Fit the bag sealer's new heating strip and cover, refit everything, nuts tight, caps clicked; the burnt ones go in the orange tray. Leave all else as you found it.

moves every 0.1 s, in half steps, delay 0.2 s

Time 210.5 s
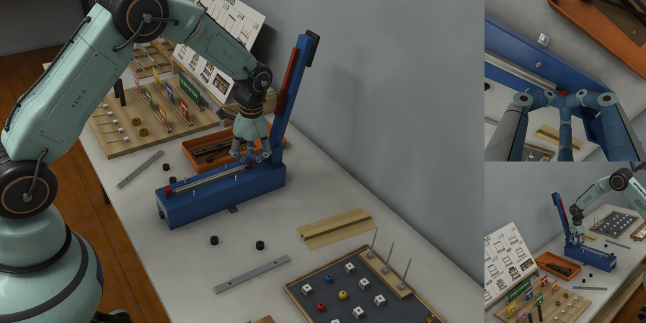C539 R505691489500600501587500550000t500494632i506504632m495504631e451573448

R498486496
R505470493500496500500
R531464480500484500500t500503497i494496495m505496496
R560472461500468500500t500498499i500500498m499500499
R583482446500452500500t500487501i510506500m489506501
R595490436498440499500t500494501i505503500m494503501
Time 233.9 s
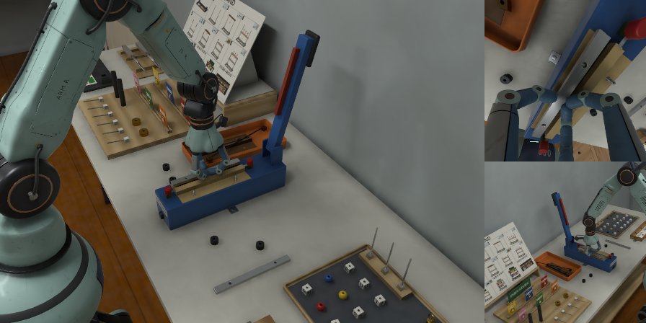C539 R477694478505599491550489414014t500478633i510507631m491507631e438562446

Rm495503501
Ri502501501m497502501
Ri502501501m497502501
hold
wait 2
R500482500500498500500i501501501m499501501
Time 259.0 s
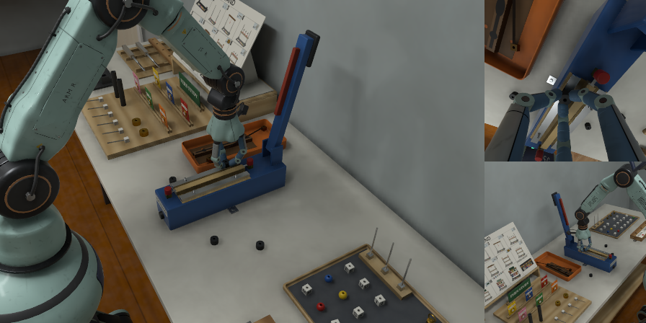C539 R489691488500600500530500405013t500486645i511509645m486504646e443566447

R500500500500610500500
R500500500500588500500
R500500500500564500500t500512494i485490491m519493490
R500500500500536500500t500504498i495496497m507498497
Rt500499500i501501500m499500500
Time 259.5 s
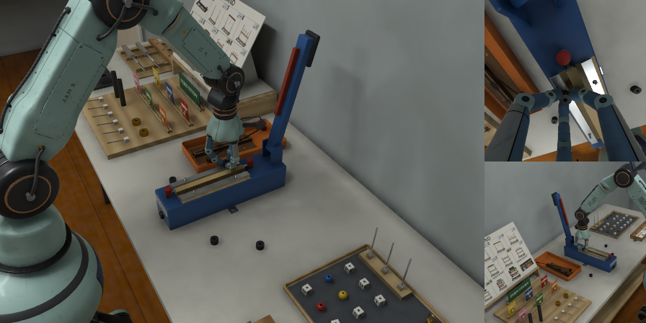C539 R489691487500600500445500416013t500486645i511509645m486505646e443566447

Rt500497500i502502500m497501500
Rt500497500i502502500m497501500
hold
hold
hold
R500500500500496500500
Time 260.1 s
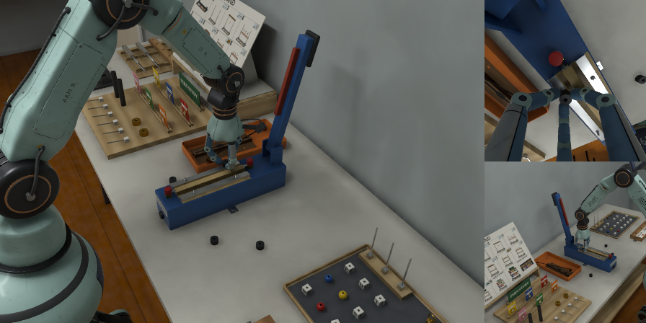C539 R489691488500600500441500419020t500482646i514510645m483507646e443566447

R500496500500476500500i502502500
R500492500500450500500
R500494500500420500500i502501500m499501500
R500498500500396500500t500498500i502500500m499502500
R500500500500384500500t500498501i502499501
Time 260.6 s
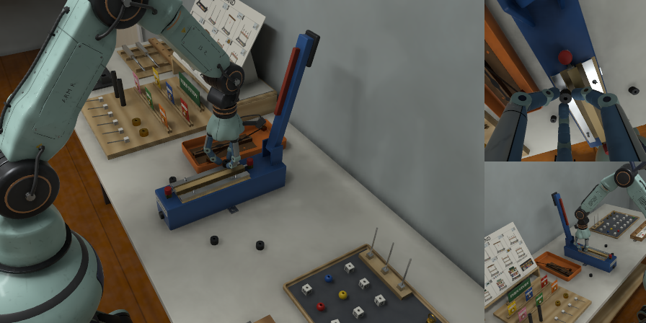C539 R489690488500600500473500404022t500482646i515512645m482507646e443565446

R500500500500382500500t500498501i502499501m500502500
R500500500500384500500
R500500500500382500500t500499500m500501500
R500500500500384500500
R501500498500382500500
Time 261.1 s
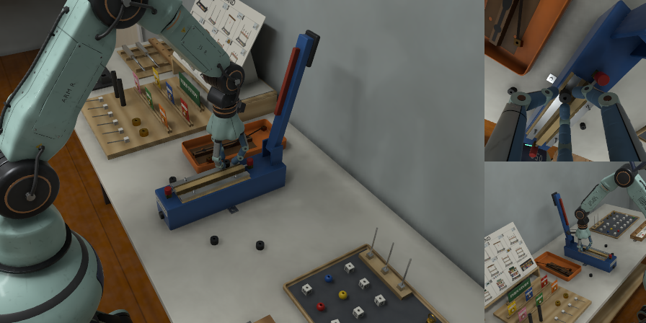C539 R489690488500600500573500431025t500479647i518511646m482510646e443565446

R501500498500382500500
R500500500500384500500
R499500502500382500500
R500500500500382500500
R500502500500382500500
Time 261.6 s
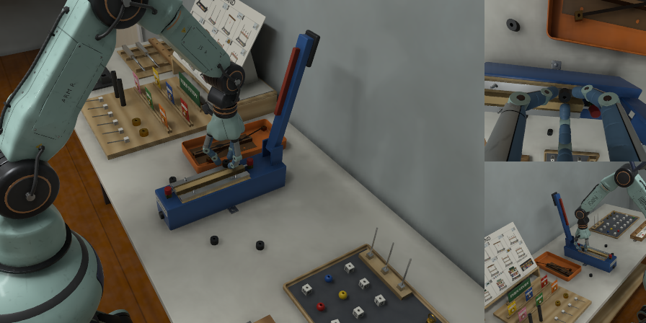C539 R489690488500600500594500533026t500479646i518511646m482510646e443565446

R500502500501382498500
R500500500501384498500
R500498500500382500500
R500500500498382499500
R500500500498382499500
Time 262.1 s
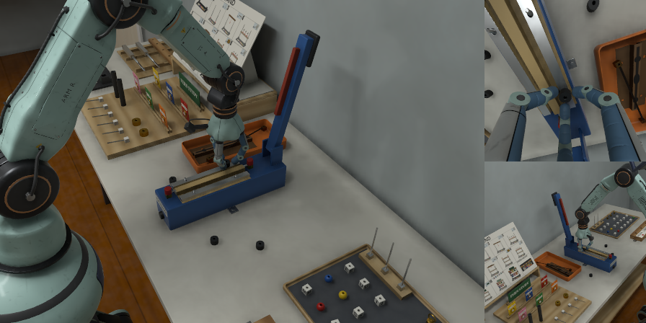C539 R489690487500600501514499599026t500479646i518511646m482510646e443565446

R500500500500384500500
R500500500500384500500
R500500500501384498500
R500500500501382498500
R500500500498382499500
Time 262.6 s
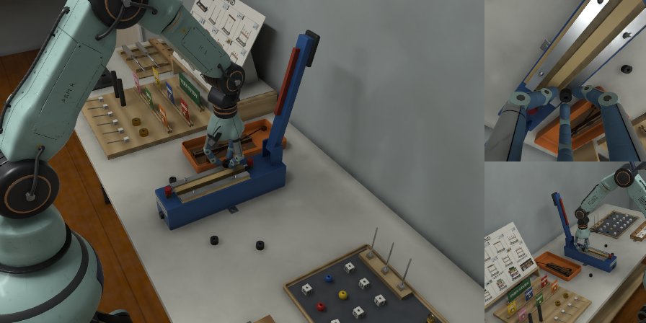C539 R489690487500600501418500558026t500479646i518511646m482510646e443565446

R500500500498386499500t500505500i496497500m504498500
R500502500500406500500
R498504499500434500500i496497500
R500504500500464500500t500505500i496498500m504498500
Rt500502500i497498499m503499499
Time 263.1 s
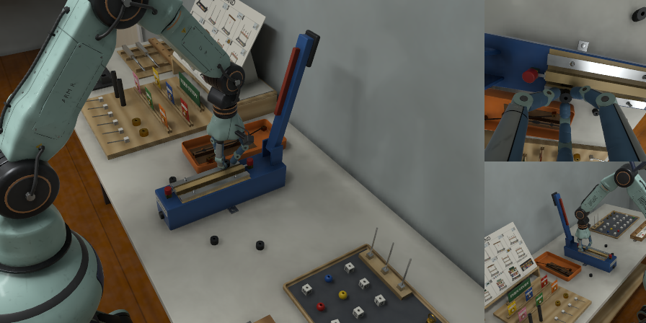C539 R489690487500600500404500471018t500483646i515508647m485508646e443565446

Rt500507496i490494494m510495494
Rt500513492i482489488m518490488
R500500500500504500500t500517490i477486484m523487485
R500500500500524500500i478487485
R500500500500550500500
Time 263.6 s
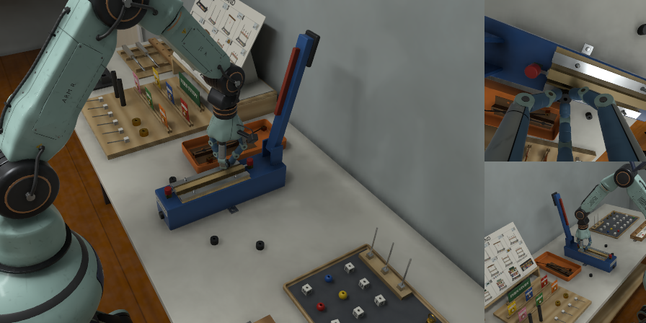C539 R489691487500600500406500467014t500486645i513508646m487507645e443566446

R500498500500582500500m521488486
R500498500500606500500
R500500500500614500500
R500500500500616500500
R500498500500618500500
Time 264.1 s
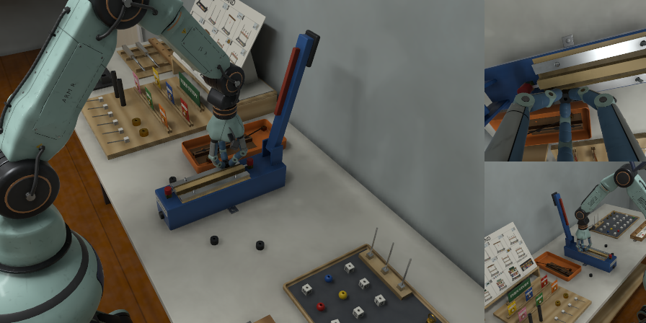C539 R489691487500600500409500542013t500486645i513507646m487507645e443566446

R500500500502618501500
R500500500502616501500
R500498500500618500500
R500500500499618502500
R500500500502616501500
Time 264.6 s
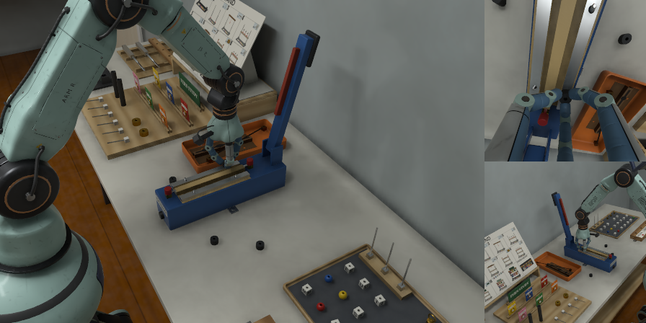C539 R489691487501600500497500600013t500486645i513507646m487507645e443565446

R500498500500618500500
R500500500500618500500
R500500500500618500500
R500498500502618501500
R500500500502616501500
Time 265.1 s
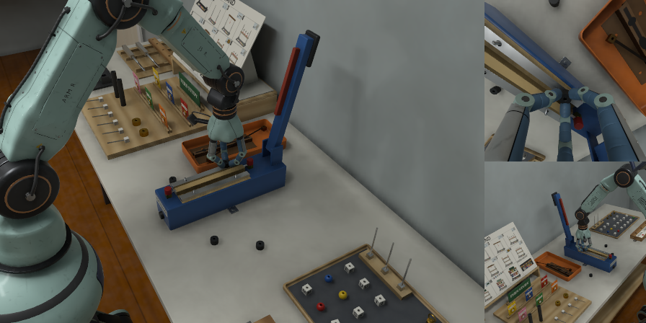C539 R488691487501600500587499549013t500486645i513507646m487507645e443565446

R500500500500616500500
R500498500500618500500
R502500501500618500500
R502500501502618501500
R500498500502618501500
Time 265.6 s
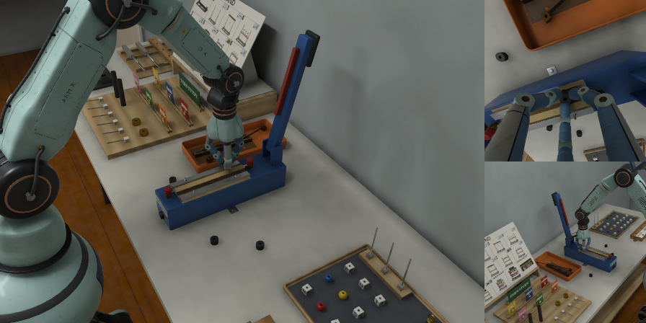C539 R489691487500600500584500445013t500486645i512507646m487507645e443566446

R500500500500618500500
R500500500499618502500
R500498500500618500500
R500500500500612500500i479487486m520487487
R500500500500594500500
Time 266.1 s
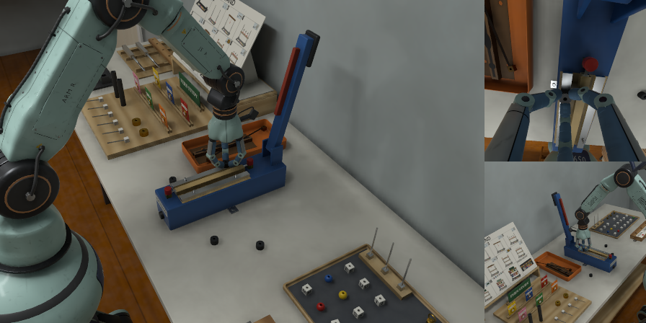C539 R488691487500600500490500401013t500486645i512507646m487507645e443566446

R500498500500566500500t500513494i484490490m515490491
R500498500500536500500t500504498i494496497m506497497
Rt500499500i501501500m499501500
R502500501500502500500t500497500i502502500m498502500
Ri502502500m498502500
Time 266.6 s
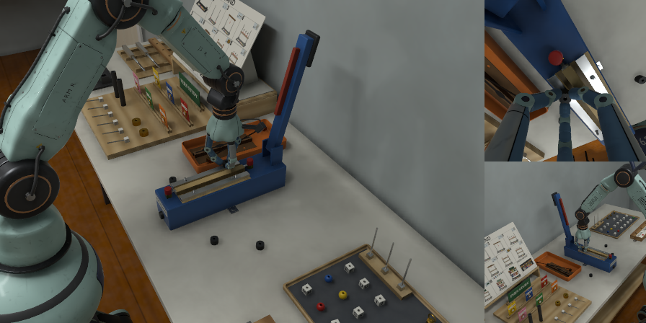C539 R488691487500600500441500419016t500484646i514508646m486508646e443565446

R500500500
Rt500499500
Ri501500500
R500500500500496500500
R500498500500476500500
R500496500500450500500m500499500
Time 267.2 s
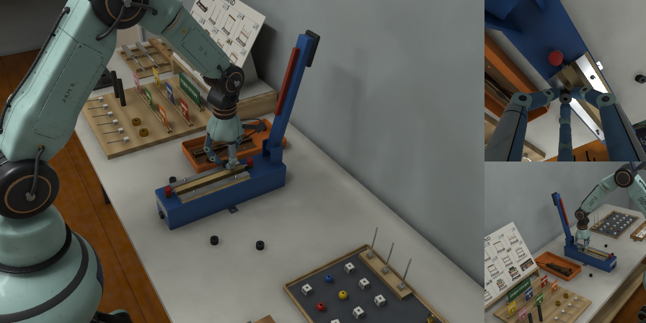C539 R489691487500600500442500419020t500482646i515509646m484510646e443565446

R500496500500418500500t500499500i501501500m499500500
R500498500500394500500t500498500i502501500
R500500500500386500500t500498501m498501501
R500500500500384500500t500498501i502501501
R500500500500382500500
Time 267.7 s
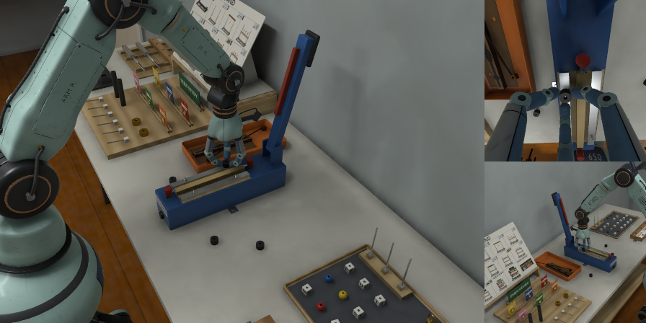C539 R489690488500600500516500401023t500480646i517510646m483510646e443565446

R500500500500382500500
R500500500501384498500
R500500500501384498500
R500500500500382500500
R500500500500382500500
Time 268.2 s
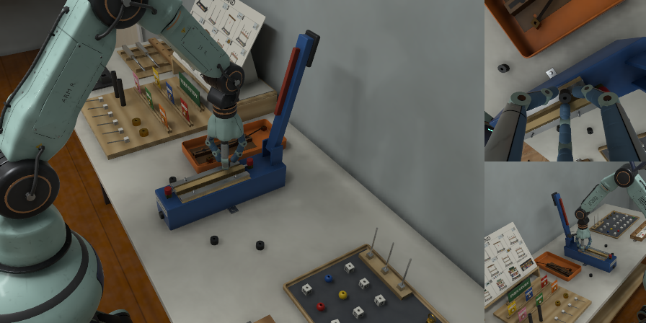C539 R489690488500600501595500468026t500479647i518511647m482510647e442565446

R500500500500382500500
R500500500498384499500
R500500500499382497500
R500500500500382500500
R500500500500382500500
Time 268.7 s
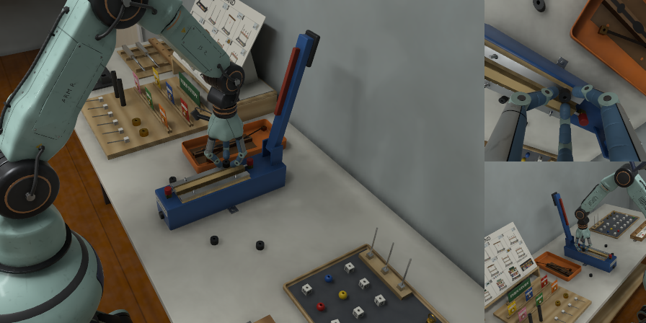C539 R489690488501600500572499570026t500479647i518511647m482510647e442565446

R500500500500384500500
R500500500500382500500
R500500500500382500500
R500500500499384497500
R500500500499384497500
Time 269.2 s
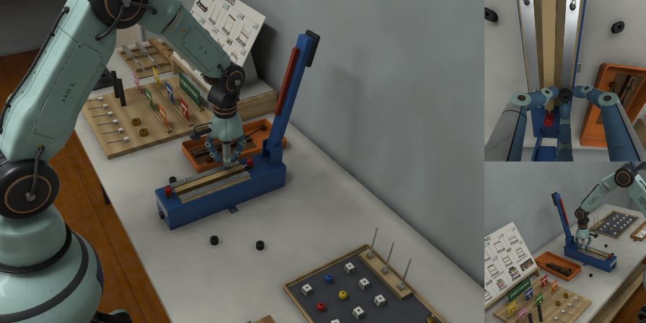C539 R489690487500600500471500596026t500479647i518511647m482510647e443565446

R500500500500382500500
R500500500500382500500
R500500500500382500500
R500502500500386500500t500505500i495497500m505498500
R500504500501406498500
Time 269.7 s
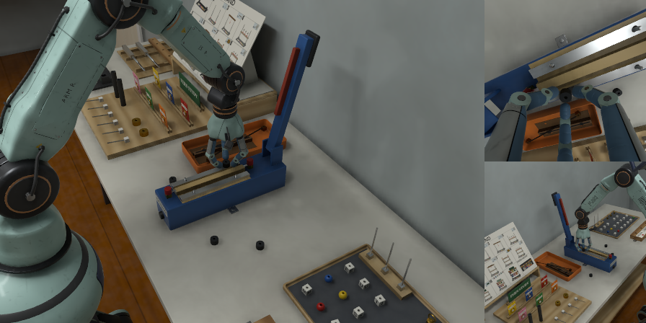C539 R489690487500600500402500518026t500479647i518511647m482510647e443565446

R500504500501432498500t500506500i495497500m505497500
R500502500500464500500t500501499i498499499m501499499
R500502500500488500500t500505497i492495496m508496496
Rt500512493i484490490m516491490
Rt500519490i477485484m524487484
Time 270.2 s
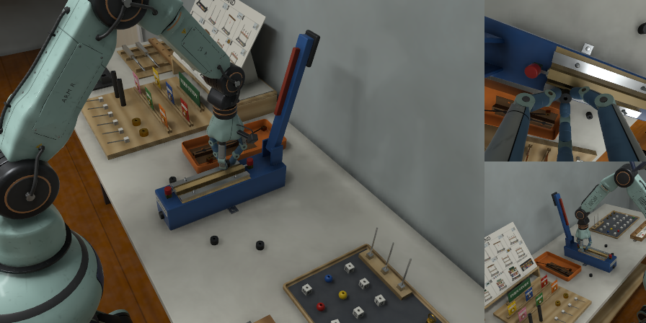C539 R489691487500600501406500466016t500484646i514509647m486508646e443566446

R500500500500504500500
R502498501500524500500t500515493i482488488m519490488
R502498501500552500500t500511494i486490491m515492491
R500498500500582500500m514491491
R500498500500604500500t500513493i483488489m516489489
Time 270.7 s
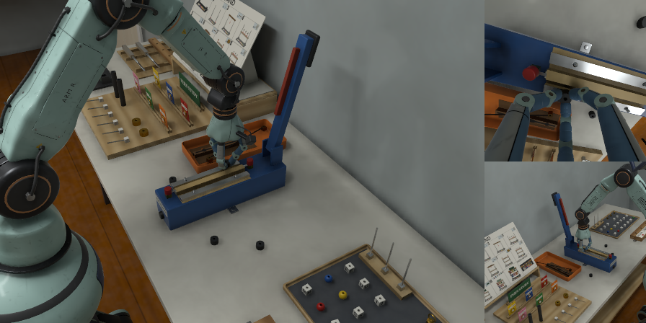C539 R489691487500600501401500484013t500486646i513508646m488508646e443566446

R500500500499614502500t500515492i480488487m518487488
R501500498499618502500t500517491i478487485m520486486
R501498498500618500500
R500498500500616500500
R500498500500616500500
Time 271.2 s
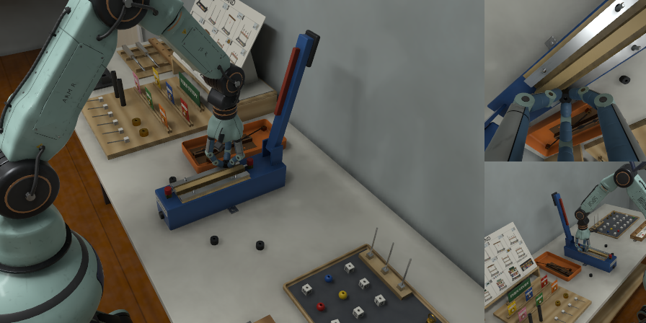C539 R489691488500600500437500577013t500486646i513508646m489508645e443566446

R500498500500616500500
R500498500502618501500
R500498500502620501500
R500498500500618500500
R500498500500616500500m519486486
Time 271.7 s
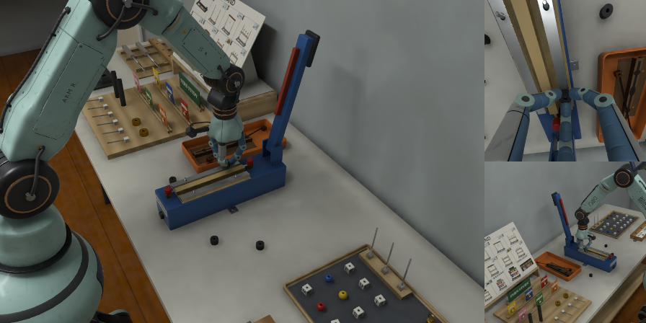C539 R489691487500600500540500592013t500485646i513507646m489508645e443566446

R500498500500616500500
R500498500502618501500
R500498500502618501500
R500498500500618500500
R499500502500618500500
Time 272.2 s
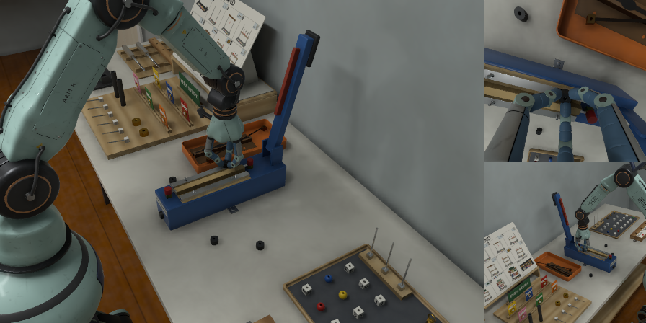C539 R489691487500600500600500508013t500485646i513507646m488508645e443566446

R499498502500616500500
R500498500500618500500
R502500501500618500500m519485486
R502498501500616500500
R502498501500618500500
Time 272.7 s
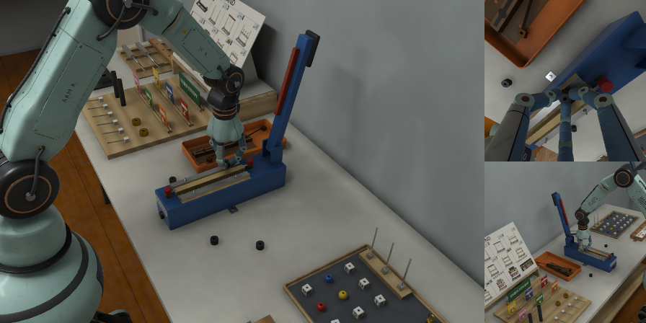C539 R489691487500600500553500415013t500485646i512508646m488507645e443566447

R502498501500618500500
R502498501500612500500
R502498501500594500500
R502498501500568500500t500513493i484489490m515489490
R502498501500536500500t500505498i494496497m505496497
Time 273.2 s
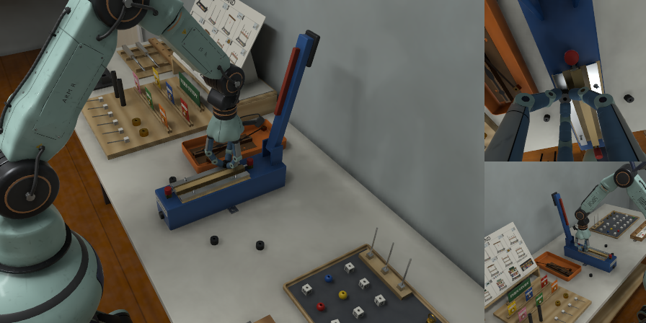C539 R488691487500600500455500411013t500485646i512508646m488507646e443566447

R502498501501512498500t500499500i501500500m499500500
Rt500497500i503501500m497501500
R500500500500500500500t500496500i503501500m497501500
hold
Ri502501500
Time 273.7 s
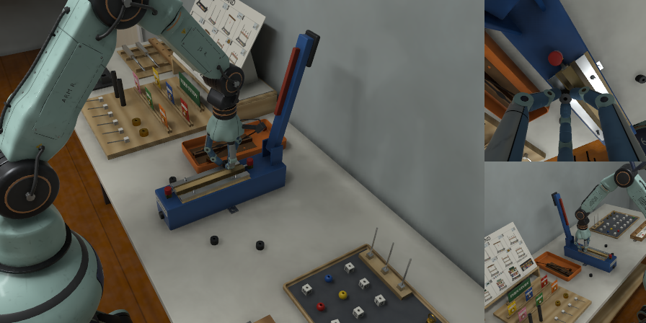C539 R489691487501600500441501419018t500483646i514509646m485509646e443565446

hold
R500500500500496500500i502501500
R500498500500476500500i502501500
R500494500500452500500
R500494500500424500500
R500498500500402500500t500499500m499501500
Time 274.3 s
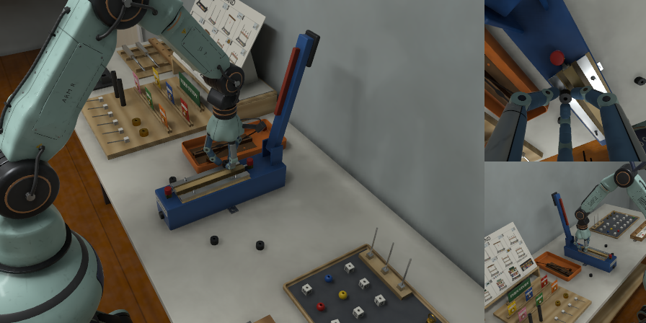C539 R489690487500600500451500413022t500481646i516510646m484510646e443565446

R500500500500392500500i501500501
R500500500500390500500t500498501m498501501
R500500500500392500500i501500501
R500500500500390500500m499500500
R500500500500388500500
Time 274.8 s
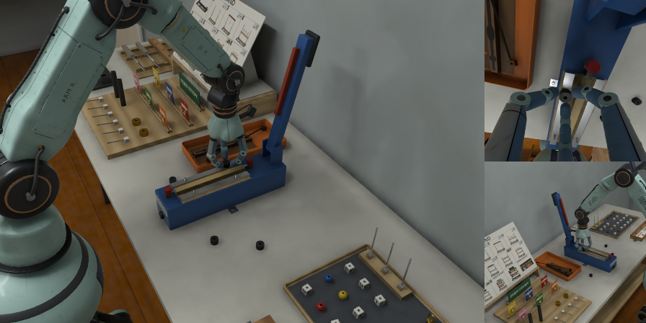C539 R489690488500600500540500408025t500480646i518511647m483510647e443565446

R500500500501388498500
R500500500501390498500
R500500500500392500500
R500500500500390500500
R500500500500390500500
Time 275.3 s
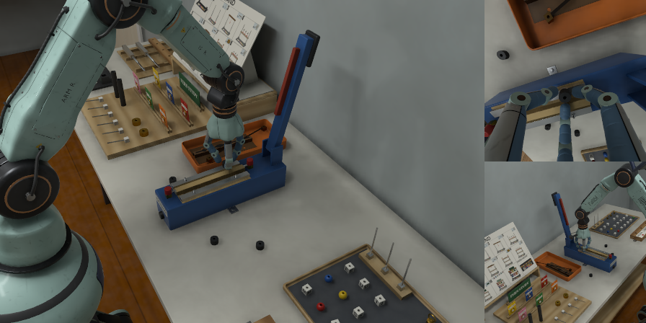C539 R489690488500600500599500487026t500479647i518511647m482510646e443565446

R500500500498392499500
R500500500498392499500
R500500500500388500500
R500500500500388500500
R500500500500390500500
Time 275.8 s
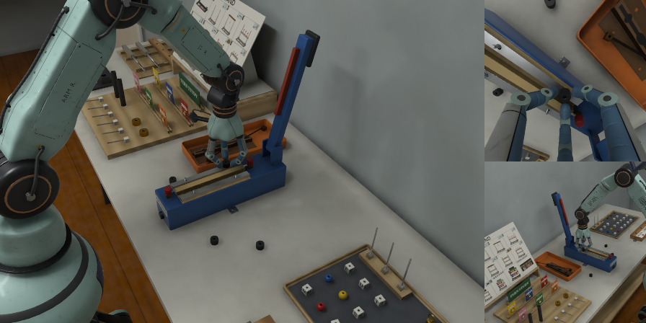C539 R489690488500600500562500578026t500479647i518511647m482510646e443565446

R500500500500390500500
R500500500500392500500
R500500500500390500500
R500500500501390498500
R500500500501390498500
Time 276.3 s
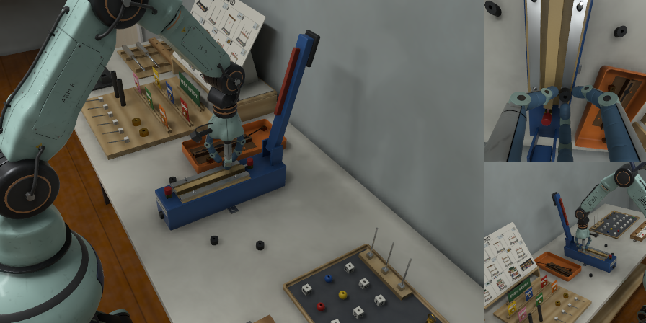C539 R489690488500600500465500594026t500479647i518511647m482510646e443565446

R500502500498390499500
R500504500498394499500t500506500i495497500m504498501
R500504500500412500500
R500506500500436500500t500506500i495497500m504498500
R500504500500466500500m503498499
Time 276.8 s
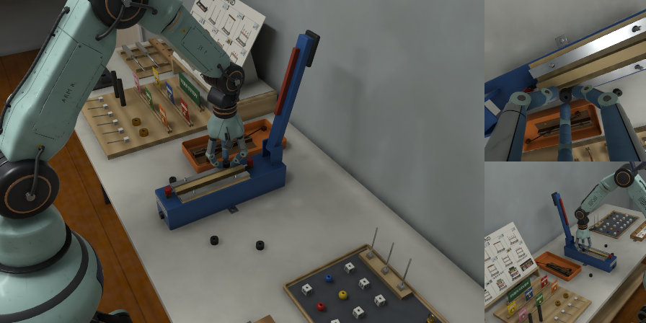C539 R489690488500600500405500530024t500480647i517510647m482510647e443565446

Rt500507496i491494495m509495495
Rt500513493i484490490m516491490
Rt500517490i478487485m522488486
R500500500500504500500t500512494i484490490m516492491
R500498500500524500500t500512494
